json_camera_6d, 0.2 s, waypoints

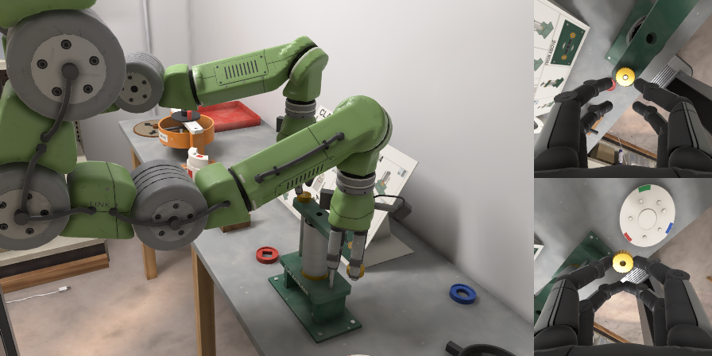R 135 146 865, -2 89 46, -28 44 -85, 23, tips 19 -19 146, 18 20 147, -18 6 141, -18 -6 142. L 61 8 1057, -3 89 45, -51 38 -77, 28, tips 19 22 146, 18 -22 147, -18 -22 146, -18 22 147. Base. Camera 756, 2 -89 -46
{"right": {"position": [0.135, 0.146, 0.865], "rotation": [0.958, 0.150, -0.243, -0.285, 0.436, -0.854], "gripper": 0.023, "thumb": [0.019, -0.019, 0.146], "index": [0.018, 0.020, 0.147], "middle": [-0.018, 0.006, 0.141], "ring": [-0.018, -0.006, 0.142]}, "left": {"position": [0.061, 0.008, 1.057], "rotation": [0.861, 0.250, -0.444, -0.509, 0.378, -0.773], "gripper": 0.028, "thumb": [0.019, 0.022, 0.146], "index": [0.018, -0.022, 0.147], "middle": [-0.018, -0.022, 0.146], "ring": [-0.018, 0.022, 0.147]}, "base": [0.000, 0.000, 0.000]}

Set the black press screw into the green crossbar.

{"right": {"position": [0.134, 0.146, 0.864], "rotation": [0.958, 0.148, -0.244, -0.285, 0.435, -0.854], "gripper": 0.008, "thumb": [0.019, -0.002, 0.139], "index": [0.017, -0.006, 0.136], "middle": [-0.018, -0.004, 0.137], "ring": [-0.018, 0.003, 0.138]}, "left": {"position": [0.046, -0.008, 1.077], "rotation": [0.920, 0.199, -0.339, -0.392, 0.408, -0.825], "gripper": 0.016, "thumb": [0.019, 0.015, 0.144], "index": [0.018, -0.011, 0.144], "middle": [-0.018, -0.012, 0.144], "ring": [-0.018, 0.012, 0.144]}, "base": [0.000, 0.000, 0.000]}
